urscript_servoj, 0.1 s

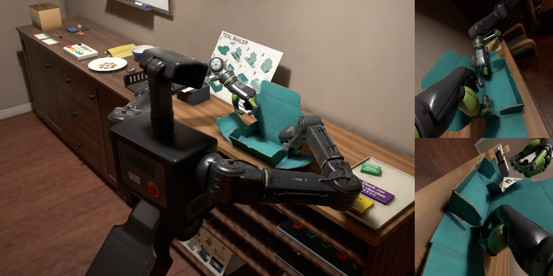R joints 76 46 -72 101 84 -54 -36, 541 -114 30, 40 -1 -92, 16 99 6, 0, tips 17 37 106, 19 52 107, 7 45 63, -10 43 56, -22 42 51. L joints 80 38 -59 87 111 -73 -38, 506 74 126, 3 -24 -97, -9 97 -24, 10, tips 18 -29 106, 18 -65 107, 6 -43 75, -10 -40 66, -21 -39 59. Torso joints 323. Base. Camera -675 -811 878, 64 59 -50, 67 -74 -1
servoj([1.3344, 0.8079, -1.2529, 1.7687, 1.4619, -0.9432, -0.6252]) # right
rq_move(255) # right
set_thumb([0.017, 0.037, 0.106]) # right
set_index([0.019, 0.052, 0.107]) # right
set_middle([0.007, 0.045, 0.063]) # right
set_ring([-0.010, 0.043, 0.056]) # right
set_little([-0.022, 0.042, 0.051]) # right
servoj([1.3993, 0.6574, -1.0350, 1.5190, 1.9357, -1.2703, -0.6609]) # left
rq_move(229) # left
set_thumb([0.018, -0.029, 0.106]) # left
set_index([0.018, -0.065, 0.107]) # left
set_middle([0.006, -0.043, 0.075]) # left
set_ring([-0.010, -0.040, 0.066]) # left
set_little([-0.021, -0.039, 0.059]) # left
set_torso([0.323])
set_base([0.000, 0.000, 0.0000])

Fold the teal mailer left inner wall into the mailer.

servoj([1.3279, 0.8077, -1.2579, 1.7672, 1.4585, -0.9412, -0.6263]) # right
set_thumb([0.021, 0.052, 0.097]) # right
set_index([0.022, 0.038, 0.098]) # right
set_middle([0.006, 0.046, 0.063]) # right
set_ring([-0.011, 0.043, 0.056]) # right
set_little([-0.021, 0.041, 0.051]) # right
servoj([1.3991, 0.6565, -1.0351, 1.5185, 1.9355, -1.2706, -0.6606]) # left
rq_move(218) # left
set_thumb([0.018, -0.026, 0.110]) # left
set_index([0.017, -0.071, 0.115]) # left
set_middle([0.006, -0.043, 0.081]) # left
set_ring([-0.010, -0.039, 0.068]) # left
set_base([0.000, 0.000, 0.0001])
